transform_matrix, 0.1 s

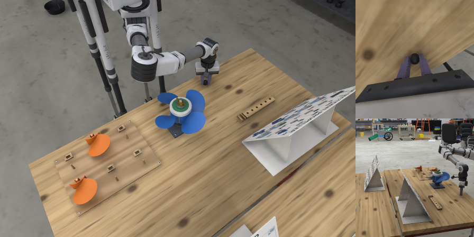R 523 201 17, 0 0 -100, -51 -86 0, 24. Base. Camera 1177 -411 952, -48 32 -82, 57 82 -1
matrix: 0.863 -0.505 -0.001 0.523 -0.505 -0.863 0.004 0.201 -0.002 -0.003 -1.000 0.017; gripper: 0.024
base: 0.000 0.000 0.000

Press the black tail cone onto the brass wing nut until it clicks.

gripper: 0.000
